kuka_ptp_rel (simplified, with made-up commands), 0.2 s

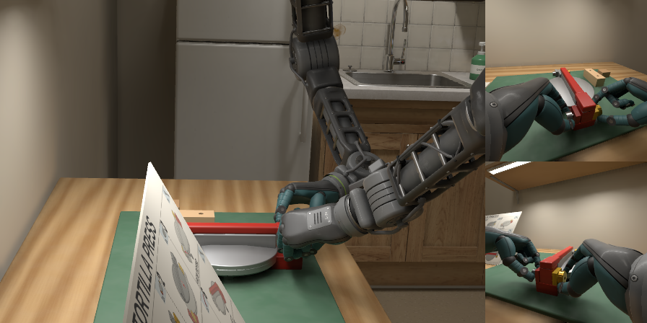R joints -18 23 -74 87 -101 -63 153, 182 30 49, 54 52 -66, 84 -29 46, 11, tips 15 27 124, 16 62 125, 7 44 65, -10 41 57. L joints 28 59 -108 110 107 27 -22, 209 104 49, -12 -59 -80, -95 31 -9, 7, tips 16 -30 124, 16 -59 125, 6 -44 67, -10 -41 58. Torso joints 679. Base. Camera 742 1114 496, -38 -89 -25, -92 38 4

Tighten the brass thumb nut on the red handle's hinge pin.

R: PTP_REL {A1 -2.12, A2 2.88, A3 3.87, A4 8.59, A5 14.03, A6 8.97, A7 -5.33}
R: GRIP(0.0)
R: SET_thumb({thumb_x 0.2, thumb_y 1.2, thumb_z -1.1})
R: SET_index({index_x 0.5, index_y -1.8, index_z -0.8})
R: SET_middle({middle_x 0.0, middle_y 1.0, middle_z -0.9})
L: PTP_REL {A1 -3.82, A2 -2.59, A3 -1.05, A4 -6.00, A5 -18.87, A6 13.03, A7 8.77}
L: GRIP(0.0)
L: SET_middle({middle_x 0.0, middle_y -0.1, middle_z -1.4})
